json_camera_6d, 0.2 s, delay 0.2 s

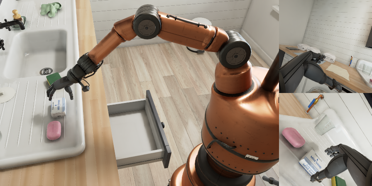R -347 22 1032, -22 71 66, -95 0 -32, 77, tips 13 -5 104, 18 84 105, 3 84 105, -11 85 102. L 351 271 645, -91 -10 41, 42 -39 82, 81, tips 13 10 103, 18 -89 104, 3 -89 105, -11 -90 102. Camera 1769, 2 -70 -71
{"right": {"position": [-0.347, 0.022, 1.032], "rotation": [0.223, 0.701, -0.678, -0.949, -0.003, -0.315], "gripper": 0.077, "thumb": [0.013, -0.005, 0.104], "index": [0.018, 0.084, 0.105], "middle": [0.003, 0.084, 0.105], "ring": [-0.011, 0.085, 0.102]}, "left": {"position": [0.351, 0.271, 0.645], "rotation": [-0.084, -0.914, -0.398, 0.417, -0.395, 0.819], "gripper": 0.081, "thumb": [0.013, 0.010, 0.103], "index": [0.018, -0.089, 0.104], "middle": [0.003, -0.089, 0.105], "ring": [-0.011, -0.090, 0.102]}}

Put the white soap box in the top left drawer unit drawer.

{"right": {"position": [-0.357, 0.029, 1.039], "rotation": [0.217, 0.701, -0.679, -0.968, 0.062, -0.245], "gripper": 0.077, "thumb": [0.013, -0.006, 0.104], "index": [0.018, 0.084, 0.105], "middle": [0.003, 0.085, 0.105], "ring": [-0.011, 0.085, 0.102]}, "left": {"position": [0.351, 0.271, 0.645], "rotation": [-0.084, -0.914, -0.398, 0.417, -0.395, 0.819], "gripper": 0.081, "thumb": [0.013, 0.010, 0.103], "index": [0.018, -0.089, 0.104], "middle": [0.003, -0.089, 0.105], "ring": [-0.011, -0.090, 0.102]}}
